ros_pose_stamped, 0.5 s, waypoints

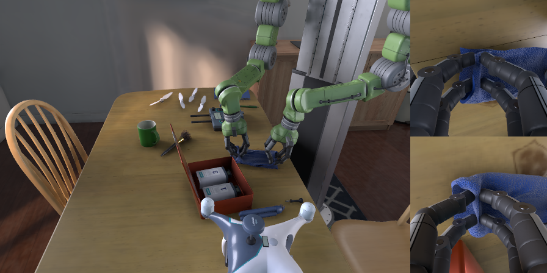R 343 -76 38, -15 15 -98, -67 71 21, 1, tips 18 -10 147, 18 7 148, -18 9 148, -18 -8 148. L 281 43 38, 15 -17 -97, 65 -72 23, 1, tips 19 7 147, 18 -9 147, -18 -8 148, -18 8 147. Camera 1032 475 672, -57 -62 -54, -74 68 0
right_pose: {position: {x: 0.3434, y: -0.0755, z: 0.0379}, orientation: {x: 0.366, y: -0.925, z: -0.098, w: 0.041}}
right_gripper: {position: 0.0012}
right_thumb: {thumb_x: 0.0182, thumb_y: -0.0103, thumb_z: 0.1469}
right_index: {index_x: 0.0184, index_y: 0.0068, index_z: 0.1479}
right_middle: {middle_x: -0.0184, middle_y: 0.0086, middle_z: 0.1477}
right_ring: {ring_x: -0.0184, ring_y: -0.0082, ring_z: 0.1476}
left_pose: {position: {x: 0.2813, y: 0.0433, z: 0.0378}, orientation: {x: 0.927, y: 0.358, z: 0.040, w: 0.107}}
left_gripper: {position: 0.0006}
left_thumb: {thumb_x: 0.0190, thumb_y: 0.0074, thumb_z: 0.1470}
left_index: {index_x: 0.0184, index_y: -0.0093, index_z: 0.1470}
left_middle: {middle_x: -0.0184, middle_y: -0.0078, middle_z: 0.1475}
left_ring: {ring_x: -0.0184, ring_y: 0.0080, ring_z: 0.1474}

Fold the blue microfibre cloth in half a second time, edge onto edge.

right_pose: {position: {x: 0.3395, y: -0.0783, z: 0.0323}, orientation: {x: 0.325, y: -0.941, z: -0.085, w: 0.031}}
right_gripper: {position: 0.0000}
right_thumb: {thumb_x: 0.0184, thumb_y: 0.0211, thumb_z: 0.1277}
right_index: {index_x: 0.0184, index_y: -0.0359, index_z: 0.1144}
right_middle: {middle_x: -0.0184, middle_y: -0.0345, middle_z: 0.1158}
right_ring: {ring_x: -0.0184, ring_y: 0.0361, ring_z: 0.1150}
left_pose: {position: {x: 0.2868, y: 0.0457, z: 0.0318}, orientation: {x: 0.944, y: 0.318, z: 0.026, w: 0.085}}
left_gripper: {position: 0.0000}
left_thumb: {thumb_x: 0.0184, thumb_y: -0.0239, thumb_z: 0.1263}
left_index: {index_x: 0.0184, index_y: 0.0344, index_z: 0.1155}
left_middle: {middle_x: -0.0184, middle_y: 0.0350, middle_z: 0.1147}
left_ring: {ring_x: -0.0184, ring_y: -0.0330, ring_z: 0.1165}
